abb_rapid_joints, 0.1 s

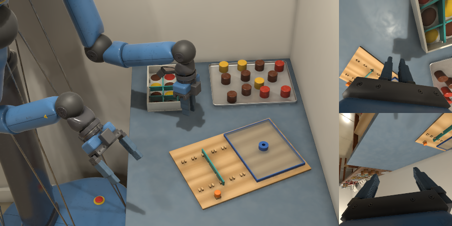R joints 5 -27 145 -12 -69 14, 404 -290 225, 72 -27 -64, 35 94 0, 94. L joints -10 8 101 5 -103 -8, 488 123 82, 7 -9 -99, 34 94 -6, 20. Torso joints 728. Base. Camera 798 -1248 1358, -20 71 -68, 97 23 -4
T_ROB_R: MoveAbsJ [5.1,-27.2,145.2,-12.3,-69.4,14.3], vmax, fine, tool0;
T_ROB_R: g_MoveTo 94.0;
T_ROB_L: MoveAbsJ [-10.3,7.8,100.5,4.7,-103.4,-8.4], vmax, fine, tool0;
T_ROB_L: g_MoveTo 20.1;
Set_torso [728.5];
Set_base [0.0,0.0,0.0];

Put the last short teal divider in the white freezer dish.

T_ROB_R: MoveAbsJ [5.2,-27.3,145.2,-12.2,-69.4,14.2], vmax, fine, tool0;
T_ROB_L: MoveAbsJ [-14.6,12.7,93.9,5.9,-99.4,-14.4], vmax, fine, tool0;
Set_base [0.0,-0.1,0.0];
